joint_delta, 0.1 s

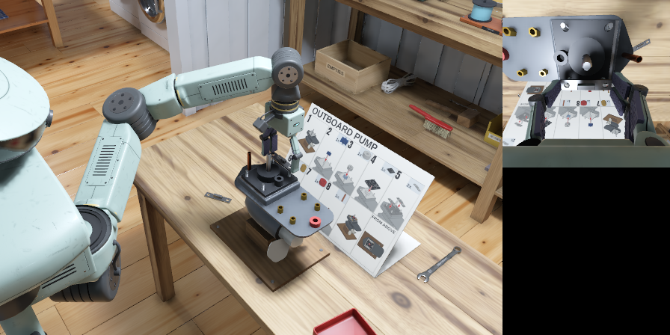R joints -52 108 77 85 72 104 143, 758 63 267, 0 0 -100, 0 100 0, 83. Torso joints 616. Base. Camera 112 -639 1008, 48 61 -63, 79 -61 0

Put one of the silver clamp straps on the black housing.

R500499500499502500506490 B500500500
